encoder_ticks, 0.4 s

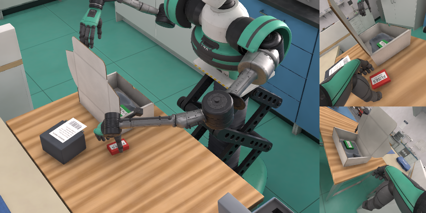R joints -17 43 59 110 90 -94 -50, 330 -498 154, 8 5 -100, 80 59 9, 80, tips 15 -1 124, 21 94 125, 4 94 125, -13 95 122, -27 95 107. L joints 82 19 -83 59 113 -70 -61, 538 0 46, -18 1 -98, 8 100 -1, 67, tips 15 -6 125, 21 -88 125, 3 -88 125, -13 -88 122, -27 -88 109. Torso joints 209. Base. Camera 1076 1022 1144, -45 -63 -63, -81 59 0
1850,2536,2721,3297,3070,975,1480,80,15,-1,124,21,94,125,4,94,125,-13,95,122,-27,95,107,2977,2266,1098,2723,3333,1255,1359,67,15,-6,125,21,-88,125,3,-88,125,-13,-88,122,-27,-88,109,209,0,0,2048

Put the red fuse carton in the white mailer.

1850,2537,2721,3297,3069,975,1480,80,15,-1,124,21,94,125,4,95,125,-13,95,122,-27,95,107,2954,2241,1073,2688,3340,1292,1336,67,15,-6,125,21,-88,125,4,-88,125,-13,-88,122,-27,-90,109,209,0,0,2048
